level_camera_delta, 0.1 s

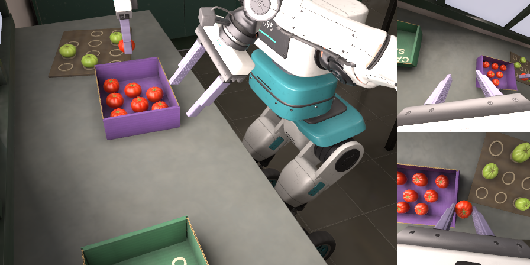R -231 563 1128, -1 100 0, -23 0 97, 50. L -29 449 671, -55 83 12, -44 -41 80, 75. Base. Camera 673, 0 63 77, 100 0 0

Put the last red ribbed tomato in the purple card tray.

R536499464500495499498 L500500500 B500500500
